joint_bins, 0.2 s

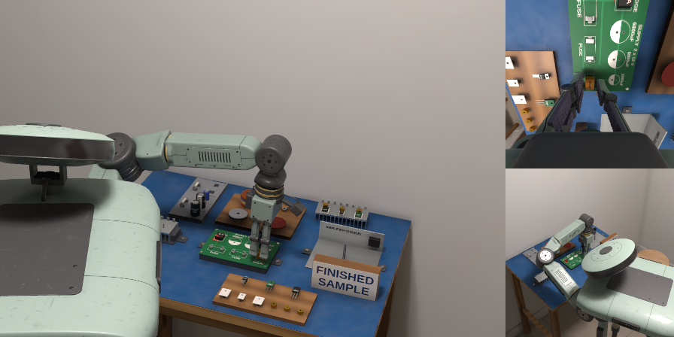R joints 11 116 78 96 63 102 2, 440 -423 56, 3 6 -100, 92 -40 0, 23. Torso joints 456. Base. Camera -1176 -224 1157, 87 -9 -48, -8 -100 4

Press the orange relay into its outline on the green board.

122 126 123 132 129 122 128 50 128 128 128 128
